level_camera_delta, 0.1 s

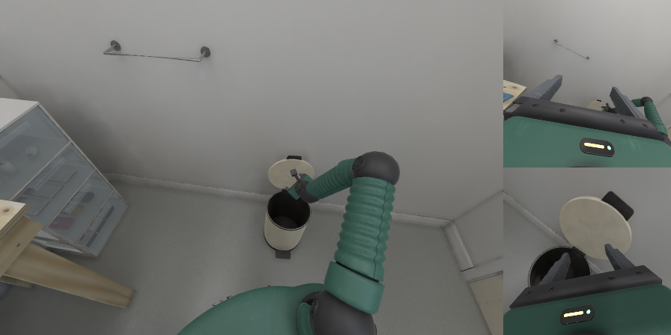R 211 841 608, -1 71 70, 70 -50 51, 80. L -461 281 54, 31 7 95, 92 -25 -29, 110. Base. Head -25 50. Camera 1395, 0 77 64, 100 0 0

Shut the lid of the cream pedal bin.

R500473511497487486500 L500500500 B500500500
